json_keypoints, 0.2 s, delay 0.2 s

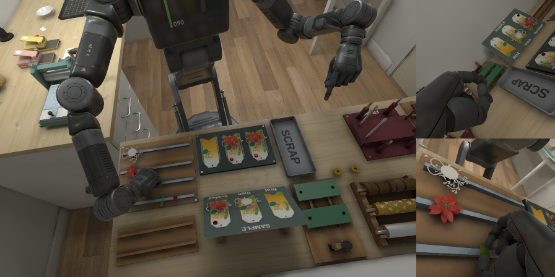R 470 -300 6, -3 2 -100, -82 57 4, 6, tips 17 32 105, 18 61 107, 7 44 68, -10 41 61, -21 40 55. L 392 384 162, 23 -16 -96, -80 54 -28, 0, tips 33 -78 94, 29 -110 122, 6 -40 64, -10 -38 59, -22 -38 55. Base. Camera 786 -104 747, -50 6 -86, 28 96 -9
{"right": {"points": [474.1, -303.4, 125.6, 480.5, -307.7, 5.2, 459.6, -293.2, 6.3], "thumb": [17.3, 31.7, 105.3], "index": [18.0, 60.9, 107.3], "middle": [6.6, 43.5, 68.3], "ring": [-10.0, 41.0, 61.2], "little": [-21.5, 40.3, 55.4]}, "left": {"points": [364.6, 402.4, 277.6, 383.9, 389.0, 159.5, 399.8, 378.2, 165.0], "thumb": [32.9, -77.6, 94.1], "index": [29.0, -109.8, 121.5], "middle": [5.7, -39.9, 64.1], "ring": [-9.8, -38.1, 58.9], "little": [-21.9, -37.6, 54.8]}, "base": [0.0, 0.0, 0.000]}

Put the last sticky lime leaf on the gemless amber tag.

{"right": {"points": [472.1, -297.2, 141.9, 477.4, -301.2, 21.5, 458.5, -287.4, 22.5], "thumb": [17.3, 33.3, 105.6], "index": [18.0, 58.3, 106.4], "middle": [6.6, 43.5, 68.7], "ring": [-10.0, 41.0, 60.6], "little": [-20.7, 39.5, 55.9]}, "left": {"points": [364.8, 402.2, 277.6, 384.1, 388.8, 159.5, 400.0, 378.0, 165.0], "index": [29.2, -109.4, 121.2], "middle": [5.8, -39.9, 64.4], "little": [-21.7, -37.7, 54.9]}, "base": [0.1, 0.0, 0.000]}
